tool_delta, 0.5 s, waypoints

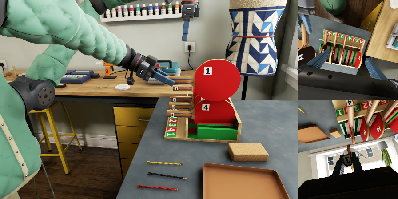R 65 227 695, 86 49 -14, 16 -1 99, 23. L 147 98 897, -12 99 2, 18 0 98, 110. Camera 465, -2 39 92, 100 6 0

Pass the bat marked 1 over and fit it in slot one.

R570498539500500500477 L499501501
